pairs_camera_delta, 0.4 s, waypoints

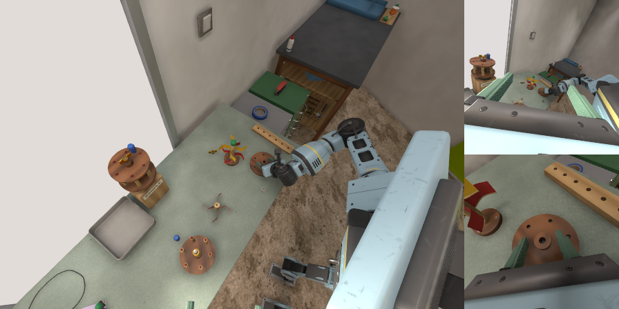R 162 38 1066, -30 -23 92, 92 -32 22, 56. L -15 276 371, 5 -79 61, 100 2 -6, 110. Base. Camera 1757, 5 -51 -86

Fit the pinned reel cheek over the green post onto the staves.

R: position x=+0 y=+2 z=+2 rotation rx=-0.1 ry=-0.1 rz=-0.1 grip=-40
